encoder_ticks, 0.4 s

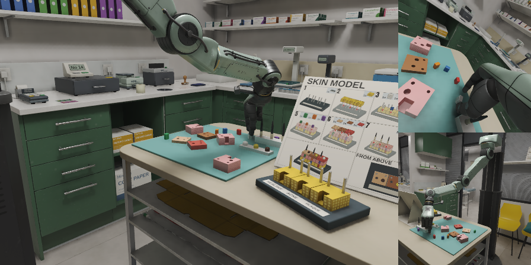R joints 17 40 37 39 -62 -75, 752 -67 47, 4 3 -100, 71 70 5, 18, tips 20 30 149, 20 82 150, 8 52 90, -13 49 80. Torso joints 813. Base. Camera -218 -681 347, 71 65 -27, 67 -74 1
2236,2505,2472,2496,1345,1193,18,20,30,149,20,82,150,8,52,90,-13,49,80,813,0,0,2048

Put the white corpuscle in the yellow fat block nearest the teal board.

2236,2522,2415,2511,1375,1163,6,20,39,149,22,73,150,8,52,90,-13,49,80,813,0,0,2048
